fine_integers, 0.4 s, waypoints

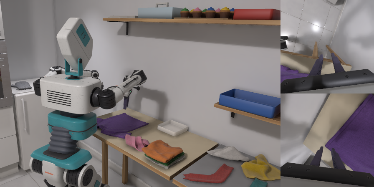R 624 -73 862, 21 19 -96, -96 -13 -24, 36. L 598 154 868, 20 -9 -97, 97 12 19, 36. Base. Camera -1027 -890 1514, 89 37 -28, 40 -92 4
62367,-7288,86215,-21655,18650,-571,3568,59819,15350,86850,19492,21818,1004,3638,0,0,0

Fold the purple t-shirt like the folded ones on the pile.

62564,-6442,85384,-26346,14040,-1546,3567,51026,12556,87361,14344,26681,-607,3938,0,-10,-3
